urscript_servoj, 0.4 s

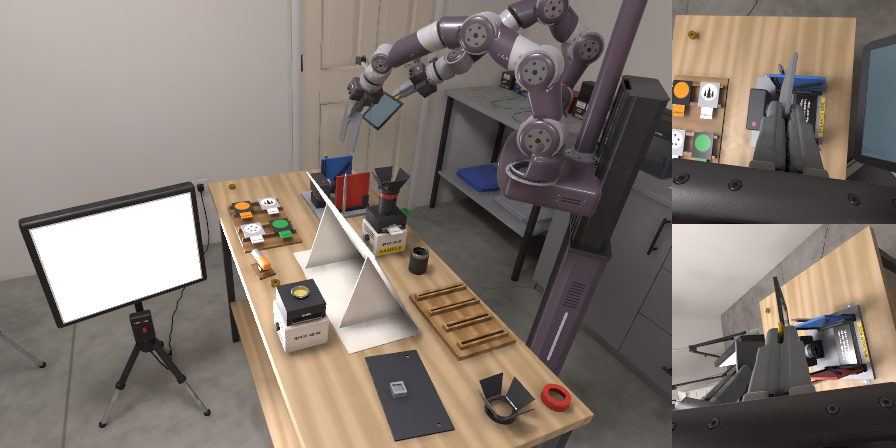R joints -21 -19 58 94 -109 17 2, 521 -79 379, 81 1 -58, -50 -50 -71, 3. L joints -8 17 39 62 22 31 122, 619 64 343, 49 -26 -83, -72 -66 -21, 7. Torso joints 815. Base. Camera 97 1398 810, 33 -78 -53, -91 -41 4
servoj([-0.3681, -0.3299, 1.0121, 1.6389, -1.8996, 0.3026, 0.0385]) # right
rq_move(246) # right
servoj([-0.1457, 0.3036, 0.6792, 1.0843, 0.3759, 0.5454, 2.1268]) # left
rq_move(236) # left
set_torso([0.815])
set_base([0.000, 0.000, 0.0000])

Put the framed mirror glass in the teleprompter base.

servoj([-0.3675, -0.3291, 1.0137, 1.6359, -1.9011, 0.3020, 0.0400]) # right
rq_move(255) # right
servoj([-0.1182, 0.3980, 0.6563, 1.0057, 0.4507, 0.5832, 2.0832]) # left
rq_move(255) # left
set_base([0.000, 0.000, 0.0002])
